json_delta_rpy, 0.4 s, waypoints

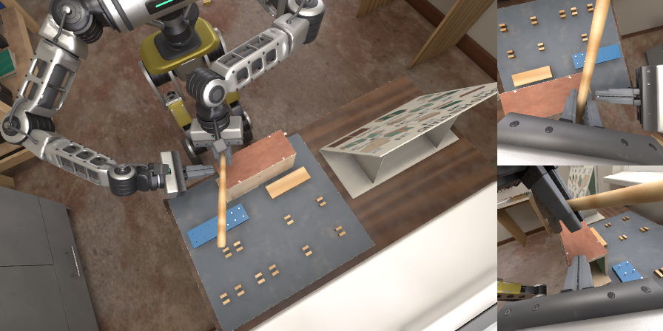R 485 -110 159, 19 88 -43, 98 -21 0, 1. L 502 -62 212, 31 -13 -94, -46 -89 -3, 12. Base. Camera 754 -88 806, -33 11 -94, 47 88 -6

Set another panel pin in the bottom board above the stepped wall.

{"right": {"position": {"x": -25.4, "y": 16.4, "z": -1.7}, "rotation": {"roll": 0.2, "pitch": 0.0, "yaw": 2.3}, "grip": 0.00}, "left": {"position": {"x": -0.4, "y": 0.2, "z": 0.7}, "grip": 0.00}, "base": {"forward": 0.2, "left": 0.0, "turn_left": 0.0}}
